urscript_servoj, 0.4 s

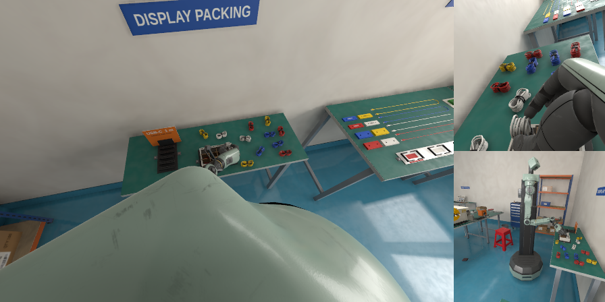R joints -79 -8 113 -53 -70 129, 341 440 874, 36 74 -56, 89 -45 -3, 16, tips 19 31 148, 20 79 150, 8 54 76, -13 51 67. Torso joints 632. Base. Head 56 59. Camera 68 56 1597, 29 43 -85, 83 -56 0
servoj([-1.3731, -0.1338, 1.9651, -0.9176, -1.2238, 2.2520])
rq_move(219)
set_thumb([0.019, 0.031, 0.148])
set_index([0.020, 0.079, 0.150])
set_middle([0.008, 0.054, 0.076])
set_ring([-0.013, 0.051, 0.067])
set_torso([0.632])
set_base([0.000, 0.000, 0.0000])
set_head([0.9720, 1.0240])

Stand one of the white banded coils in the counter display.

servoj([-1.3592, -0.0832, 1.9037, -0.8653, -1.2764, 2.1712])
rq_move(252)
set_thumb([0.020, 0.039, 0.147])
set_index([0.021, 0.072, 0.148])
set_base([0.000, 0.000, -0.0003])
set_head([0.9707, 1.0240])
